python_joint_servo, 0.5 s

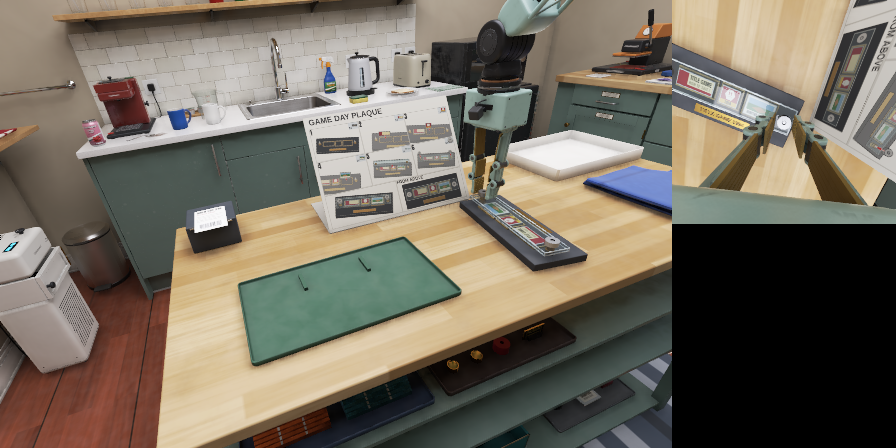R joints 0 60 73 0 47 -96, 987 -5 66, 0 0 -100, 99 11 0, 35. Torso joints 225. Camera 331 615 464, 83 -26 -50, -34 -94 -9
arm.servo_j([0.005, 1.053, 1.277, 0.002, 0.816, -1.683])
arm.gripper.move(0.035)
torso.move(0.225)

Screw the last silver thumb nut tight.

arm.servo_j([0.006, 1.051, 1.282, 0.004, 0.811, -1.354])
arm.gripper.move(0.016)
